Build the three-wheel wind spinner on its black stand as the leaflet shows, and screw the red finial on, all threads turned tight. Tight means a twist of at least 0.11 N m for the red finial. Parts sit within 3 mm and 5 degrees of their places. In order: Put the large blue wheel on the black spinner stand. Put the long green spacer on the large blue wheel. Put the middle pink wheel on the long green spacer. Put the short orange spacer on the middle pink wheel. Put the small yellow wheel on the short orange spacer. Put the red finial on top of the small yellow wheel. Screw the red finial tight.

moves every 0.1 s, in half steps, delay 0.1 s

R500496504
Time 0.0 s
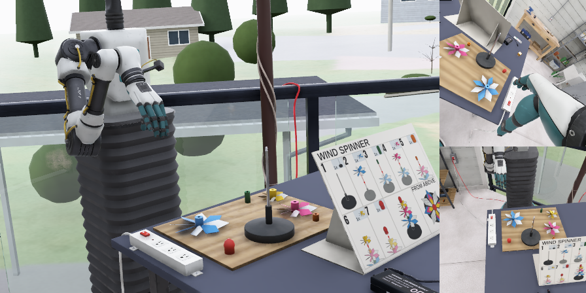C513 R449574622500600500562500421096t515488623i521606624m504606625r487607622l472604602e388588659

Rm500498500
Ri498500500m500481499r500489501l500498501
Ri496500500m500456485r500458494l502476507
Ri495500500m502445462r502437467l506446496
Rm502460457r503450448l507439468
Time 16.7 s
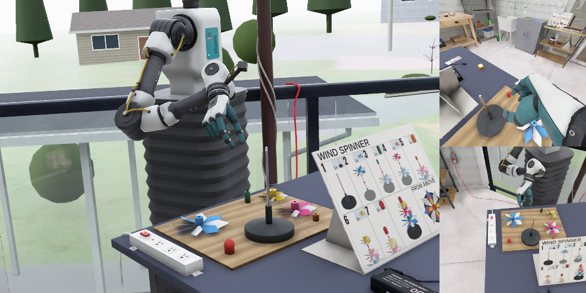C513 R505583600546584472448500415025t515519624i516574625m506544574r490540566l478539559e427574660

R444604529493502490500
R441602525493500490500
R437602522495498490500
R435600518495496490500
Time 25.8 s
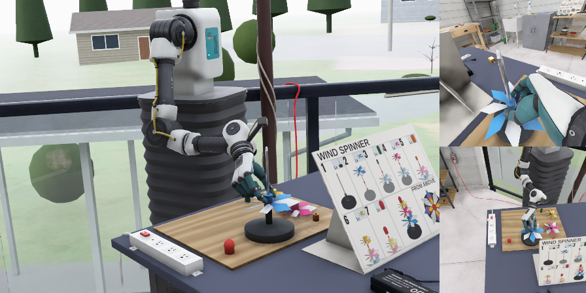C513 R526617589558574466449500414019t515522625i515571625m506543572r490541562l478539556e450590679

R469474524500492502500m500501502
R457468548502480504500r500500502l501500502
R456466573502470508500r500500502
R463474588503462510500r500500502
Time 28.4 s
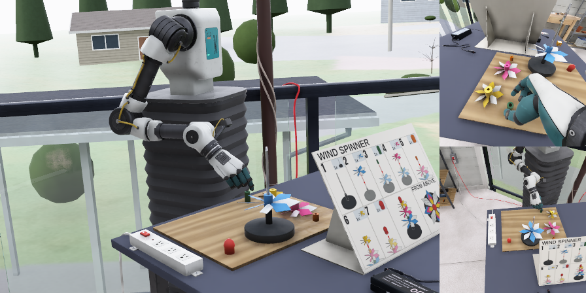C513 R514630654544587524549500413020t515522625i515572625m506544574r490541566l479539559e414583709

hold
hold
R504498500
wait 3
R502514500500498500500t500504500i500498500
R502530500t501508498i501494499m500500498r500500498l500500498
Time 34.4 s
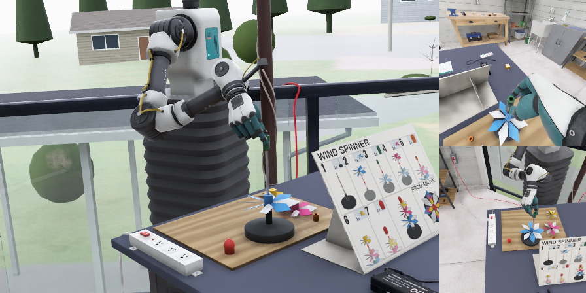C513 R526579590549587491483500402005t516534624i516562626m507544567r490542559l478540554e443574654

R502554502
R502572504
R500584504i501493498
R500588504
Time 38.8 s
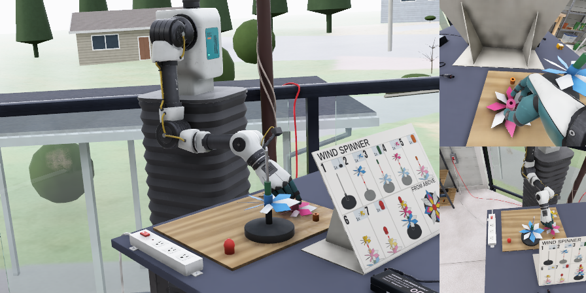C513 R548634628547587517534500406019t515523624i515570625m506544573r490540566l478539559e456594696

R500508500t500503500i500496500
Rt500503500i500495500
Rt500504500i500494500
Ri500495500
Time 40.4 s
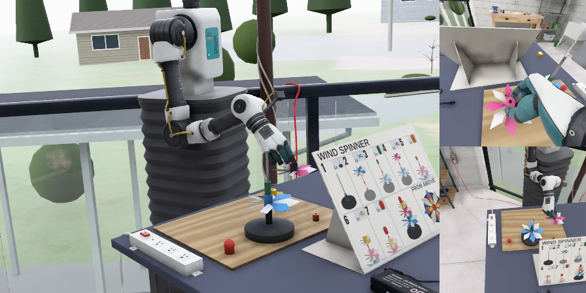C513 R547603626551586506513499401009t515529624i516561626m507544568r490540560l479540554e463593696

R487392453500536500500m500500497r500501498l500501498
R479396445500538500500
R467408440500540502500t502512497m500501497r500501499l500501498
R456422434500542502500
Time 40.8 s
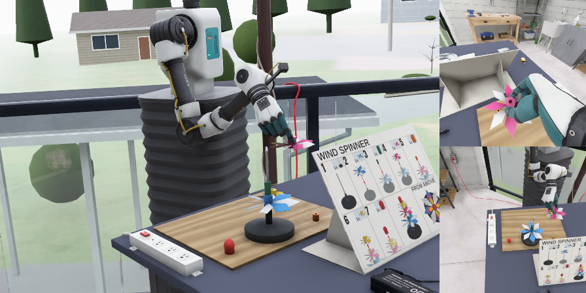C513 R545582617551586494489500401009t515529624i516561626m507544565r490541558l478541552e474590687

R446444427500542502500r499501499
R435462419500540502500
R435480419500534502500
R442496429500526500500r500502499
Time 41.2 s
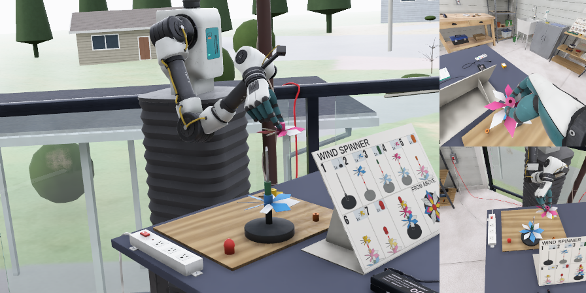C513 R535571602547586481462500408009t515529624i516561626m507545563r490542557l478542551e475584671

R457508452500516500500
R477518475500508500500
R492516494
hold
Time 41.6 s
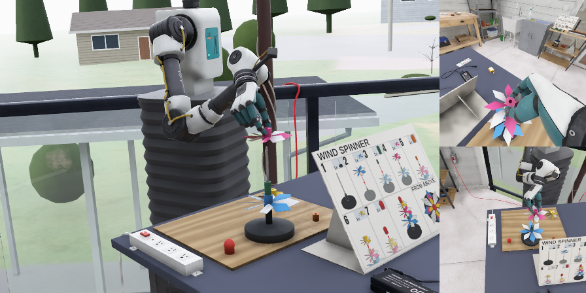C513 R526572590544586475450500413009t515529624i516561626m507545563r490543556l478542551e465580661

R500500502
hold
hold
hold
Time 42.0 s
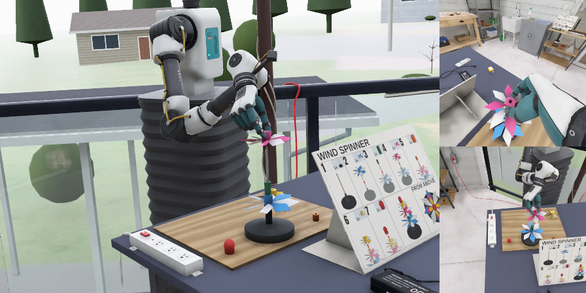C513 R525574590544586475450500413009t515529624i516561626m507545563r490543556l478542551e464581662

hold
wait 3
R500504502
R500512502
R500518502
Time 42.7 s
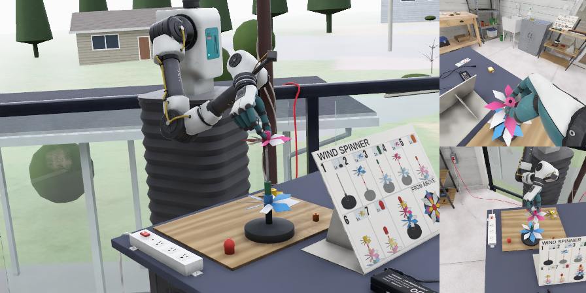C513 R525574590544586475450500413009t515529624i516561626m507545563r490543556l478542551e464581662

R500518502
R500520502
R500524504
R500538504
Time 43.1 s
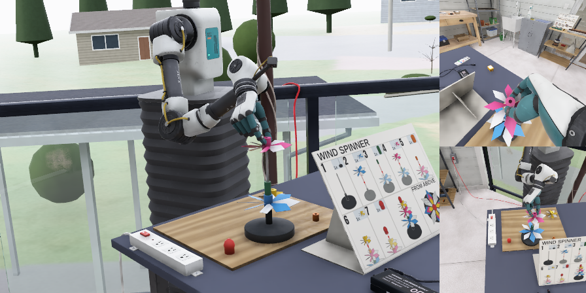C513 R525578590544586475450500413009t515529624i516561626m507545563r490543556l478542551e463582663

R500554502
R500570502500502500500
R500574502
R500564504
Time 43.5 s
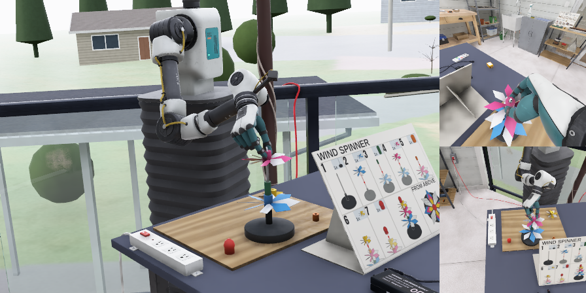C513 R525589590544586475450500413009t515529624i516561626m507545563r490543556l478542551e460584667

R500544504t502509498i501492498
R502524502t500503499i500497499
R500510502t500499500i500501500
R500502502t500497500i500503500
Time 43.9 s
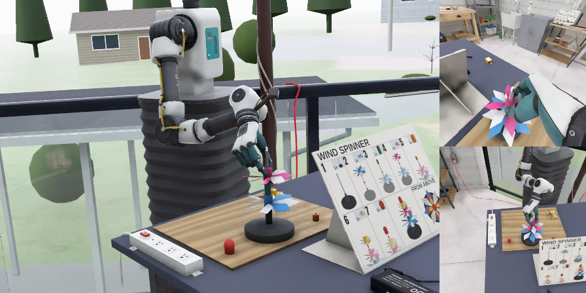C513 R525599590544586475449500414010t516529624i516562626m507545563r490543556l478542551e458587671

Rt500495500i500505500
Rt500493500i500508500m500499505r500498503l500498504
Rt500497500i500506500m500499506r500496505l500499503
Rm500500506r500499505l501498506
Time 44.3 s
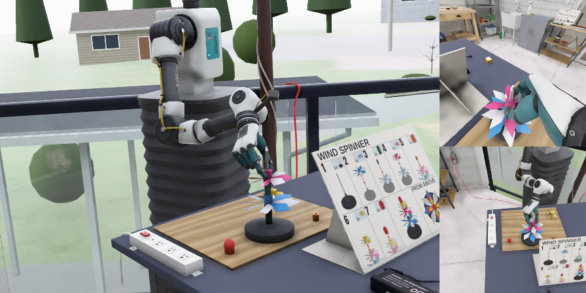C513 R525600590544586475449500414018t515524624i516568626m507545564r490543557l478541552e458587672

R494490506t500501500m500500506r500500503l500500503
R481482515i499500500m500499505r500500502l500500503
R476478533m500499504r500500502l500500502
R485480555500502500500r500500502
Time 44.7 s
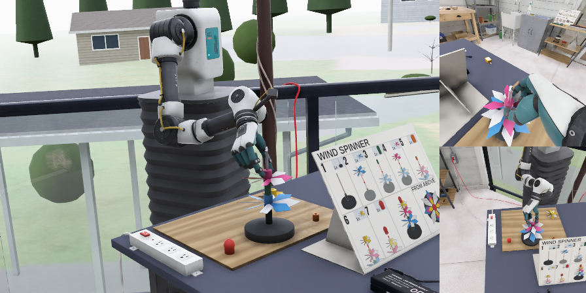C513 R524599591544586475449500414020t515523624i516571626m507544572r490541562l478540557e456587671

R514482571r500500502
R550482577500504500500r500500502l501500501
R582484568498504500500r500500502
R605490550500506500500l500499501
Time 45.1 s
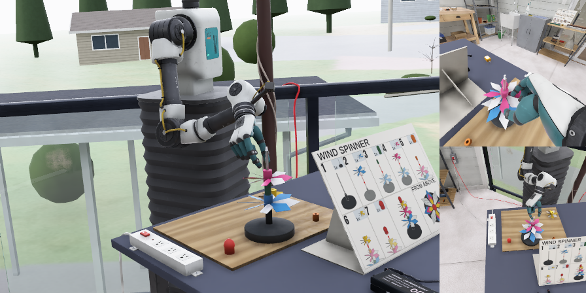C513 R525595603543586474448500415019t515523624i515571626m507543574r490541564l478540558e461590681

R612504532500506500500t500499500l500499501
R611524520500508500500
R597552513500508500500
R581576510500510500500
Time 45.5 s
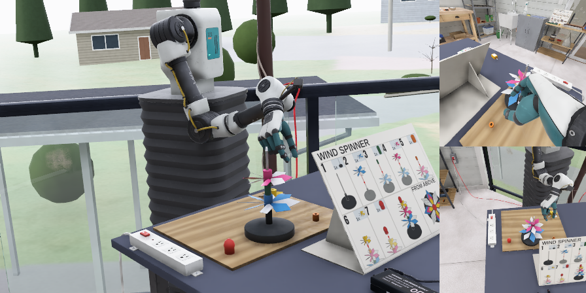C513 R546596610542586472444500417020t515523624i515571626m507543574r490541566l478539560e485588693

R558594507500510500500
R542606506500510500500
R528606504500508498500
R518602501500508498500
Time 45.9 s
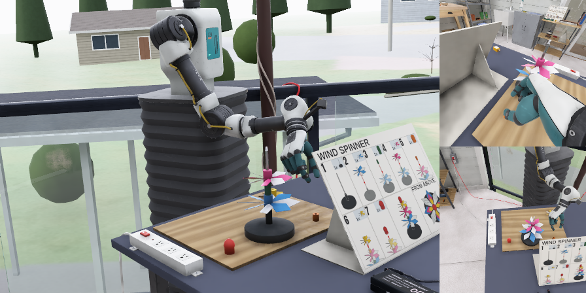C513 R559614611539587469439500421020t515522624i515571626m507543574r490541566l478539560e493584694

R508584498
R498560494500504500500
R494534496
R496512498
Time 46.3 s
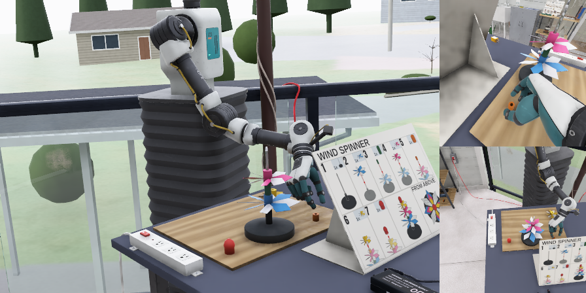C513 R562632610538587468436500424020t515522624i515571626m507543574r490541566l478539560e495583692

hold
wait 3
R498496502
hold
R496496502
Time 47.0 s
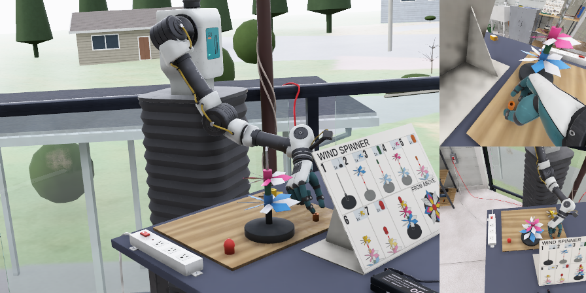C513 R561634610538587468435500424020t515522624i515571626m507543574r490541566l478539560e495583692

hold
hold
R500496502
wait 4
R498508502t500502500i500498500
R496520502t500501500
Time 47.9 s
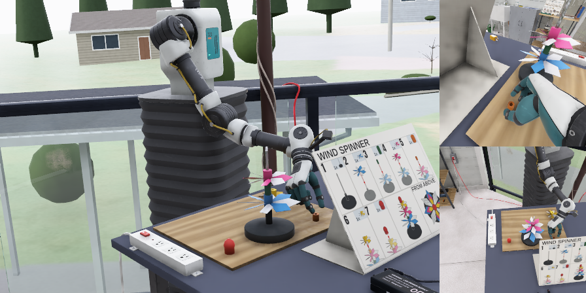C513 R561633610538587468435500424020t515522624i515571626m507543574r490541566l478539560e495583692

R494524500t500505499i501493498l500500499
R496520500t499504500i500493500l501500500
R498514500t500504500i500495500
R498508502t500503500i500497500
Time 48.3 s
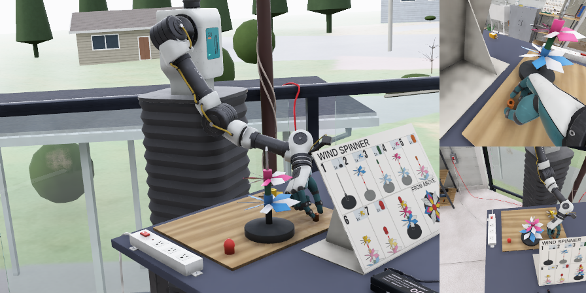C513 R560638609538587468435500424013t515526624i515565625m507543574r490541566l479539559e495583691

Rt500503500i500494500
Rt500504500
Ri501495500
Rt500499500i500498499
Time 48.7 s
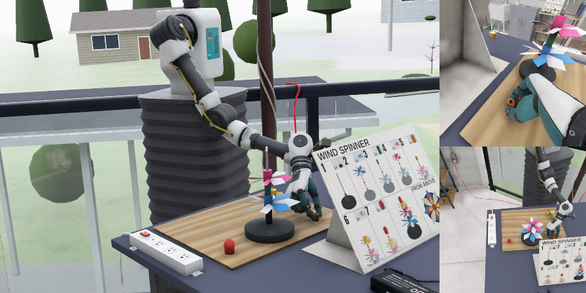C513 R560639609538587468435500424007t515530624i515560626m507543574r490541566l479539560e495583691

Rt500504499i501494498l500500499
R500486504t501509498i502491497m500500497r500500497l500500498
R500466504500498500500t501512497i502490497l500500497
R500438502498494500500m500500497r500500497
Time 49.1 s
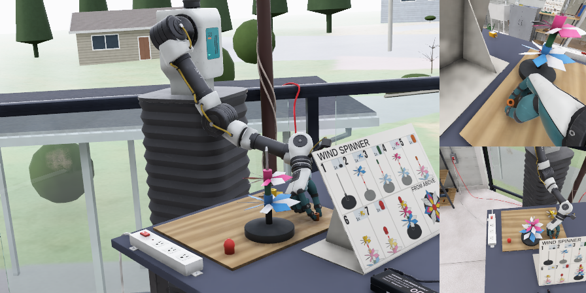C513 R560639609538587468435500424006t515530624i516558625m507543573r490541565l479539559e495583691

R498414500498492500500t501512497i501489497m500500497r500500497l501501497
R496398500500492500500t501511497m500500497r500500497
R496390500500492500500m500500497r500500497l501501498
R494384498500492500500i502489496m500500497r500500497l500500498
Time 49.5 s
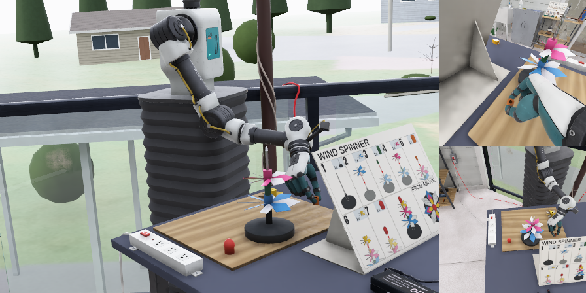C513 R560624609539587469439500421005t515531624i516558626m507544569r490541561l479540555e492585693

R492382496500492500500
R486384493500490500500m500500497r500501497l500500498
R479384489500488500500
R463392480500486500500
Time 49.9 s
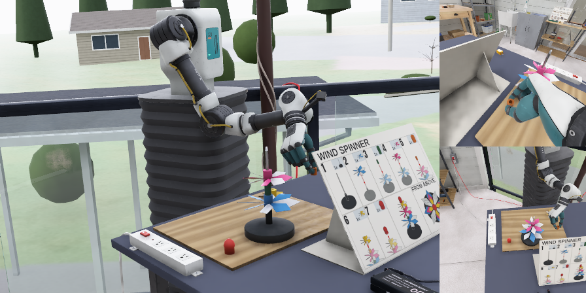C513 R559602608542586472444500417005t515531624i516557626m507544566r490541558l479540553e493584692

R446402471500484500500m500501498r499501499l500501499
R430416460498482500500
R419428454498480500500
R413442453500482502500
